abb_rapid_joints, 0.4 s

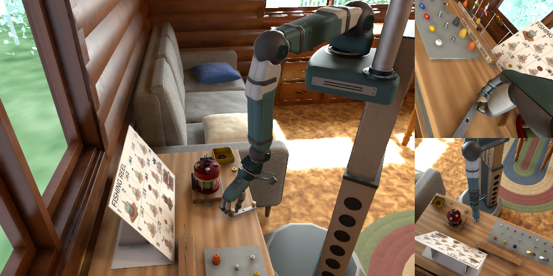R joints -62 90 96 -42 0, 261 411 22, 0 0 -100, 47 88 0, 8, tips 15 36 124, 21 60 125, 4 58 124. Torso joints 939. Base. Camera -72 1126 839, 44 -72 -54, -86 -51 -1
MoveAbsJ [-62.0,89.8,95.6,-42.3,0.1], vmax, fine, tool0;
g_MoveTo 8.2;
Set_thumb [15.1,36.0,123.7];
Set_index [20.6,60.3,124.8];
Set_middle [4.0,58.1,124.4];
Set_torso [938.9];
Set_base [0.0,0.0,0.0];

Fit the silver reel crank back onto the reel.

MoveAbsJ [-62.0,89.0,96.3,-42.2,0.1], vmax, fine, tool0;
g_MoveTo 0.0;
Set_thumb [16.1,46.4,119.7];
Set_index [20.2,52.0,122.1];
Set_middle [4.1,55.9,123.6];
